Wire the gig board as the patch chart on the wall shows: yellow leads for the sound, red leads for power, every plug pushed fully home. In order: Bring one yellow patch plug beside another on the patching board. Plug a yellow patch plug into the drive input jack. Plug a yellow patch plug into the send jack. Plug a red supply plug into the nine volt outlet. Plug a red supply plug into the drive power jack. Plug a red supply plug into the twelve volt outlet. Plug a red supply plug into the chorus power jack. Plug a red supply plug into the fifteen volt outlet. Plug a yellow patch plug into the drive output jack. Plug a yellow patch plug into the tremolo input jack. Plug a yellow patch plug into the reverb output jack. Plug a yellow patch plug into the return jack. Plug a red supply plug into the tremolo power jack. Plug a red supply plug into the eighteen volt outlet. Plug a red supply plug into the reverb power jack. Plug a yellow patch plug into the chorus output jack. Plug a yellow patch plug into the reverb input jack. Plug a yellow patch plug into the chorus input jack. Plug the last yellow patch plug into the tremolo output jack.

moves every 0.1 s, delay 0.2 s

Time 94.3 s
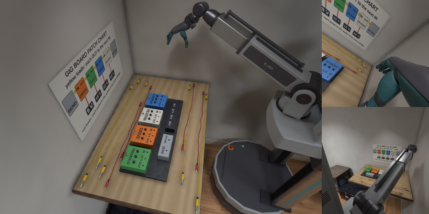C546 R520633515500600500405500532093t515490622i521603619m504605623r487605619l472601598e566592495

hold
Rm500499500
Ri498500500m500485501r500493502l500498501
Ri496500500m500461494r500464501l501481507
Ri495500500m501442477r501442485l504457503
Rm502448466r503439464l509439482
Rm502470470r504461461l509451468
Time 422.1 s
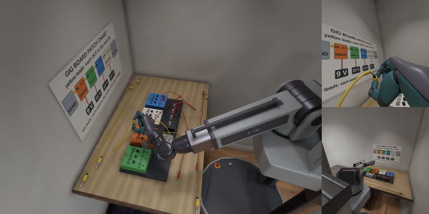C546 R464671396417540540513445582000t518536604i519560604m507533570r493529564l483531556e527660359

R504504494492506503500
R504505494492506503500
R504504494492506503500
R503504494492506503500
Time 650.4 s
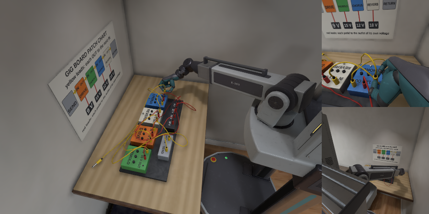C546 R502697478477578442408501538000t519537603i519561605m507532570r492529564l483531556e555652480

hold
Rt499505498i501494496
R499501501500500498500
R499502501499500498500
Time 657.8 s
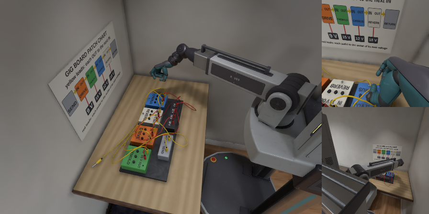C546 R486671474477585452410500544009t517527604i517568605m506536587r491531578l481532570e542629471

R462502459503503499500
R465503457503503499500
R466504456503503499500
R467504456502503499500
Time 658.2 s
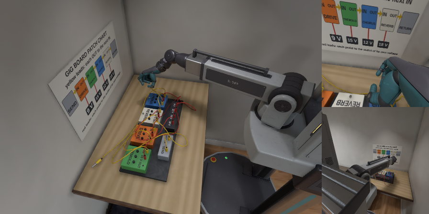C546 R471672457477587457412500547009t517527604i517568605m506536587r491531578l481532570e529628454

R467504456502502499500
R468506456502502499500
R468508456502503500500
R469510456502503500500
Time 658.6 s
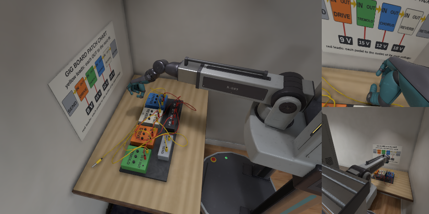C546 R457674438478589461414500550009t517527604i517568605m506536587r491531578l481532570e517628437

R470513456502503499500
R470516457502503499500
R471518458502503499500
R472520458502503499500
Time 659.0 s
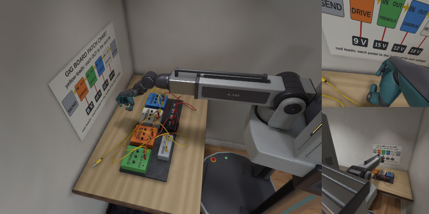C546 R444679419477591465416500554009t517527604i517568605m506536587r491531578l481532570e505632419

R473522458501503499500
R475523458501503499500
R476524457502503499500
R478526458502503499500
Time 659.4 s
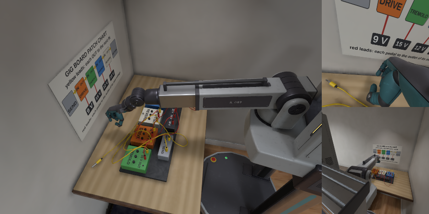C546 R433688401478592468418500558009t517527604i517568605m506536587r491531578l481532570e493640402

R479528459501503499500
R480532462501502499500
R482535467501502500500
R486537474
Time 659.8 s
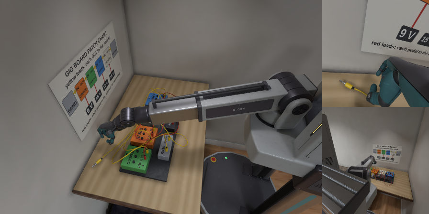C546 R424701383478593472421500561009t517527604i517568605m506536587r491531578l481532570e484650384

R491533483
R494526491
R497520495
R498513498
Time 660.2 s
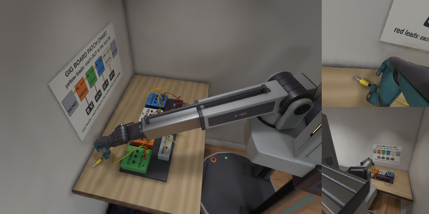C546 R420715375478593472422499562009t517527604i517568605m506536587r491531578l481532570e479662376

R499506500
hold
hold
hold
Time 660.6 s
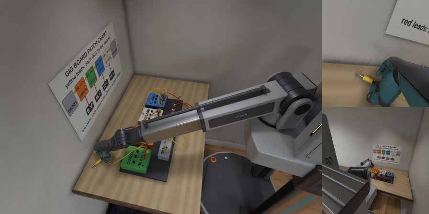C546 R419718374477593472422499562009t517527604i517568605m506536587r491531578l481532570e478665376

hold
hold
R501499501
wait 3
R498501500
R496503497
R494505495
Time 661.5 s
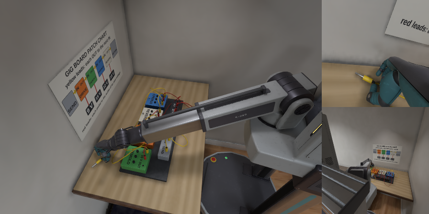C546 R419718374477593472422499562009t517527604i517568605m506536587r491531578l481532570e478665376

R494506495
R496506497
R498506499
R499505500
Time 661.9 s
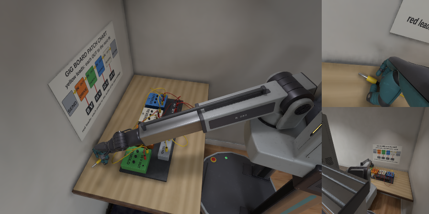C546 R417721371478593472422500562009t517527604i517568605m506536587r491531578l481532570e476667374

R499504500
R500503501
R500503501
R500503501t500503500i500497500
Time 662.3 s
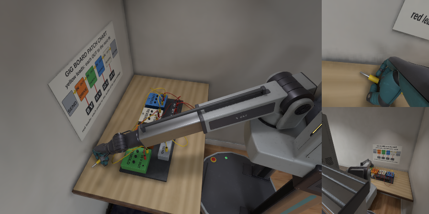C546 R417722371477593472421499562009t517528604i518568605m506536587r491531578l481532570e476669373

Rt500505500i500496500
hold
Ri501495500
Ri501495499
Rt500502500
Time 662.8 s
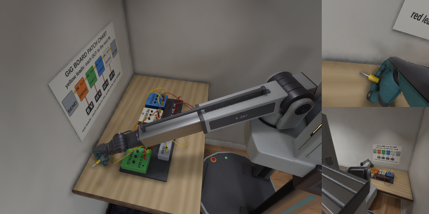C546 R417723371477593472421499562005t518531604i518565605m506536587r491531578l481532570e476669373

R499503501t500502500i501495499
Rt500503500
Rt500504500i501496499
Rt500501500i500499499
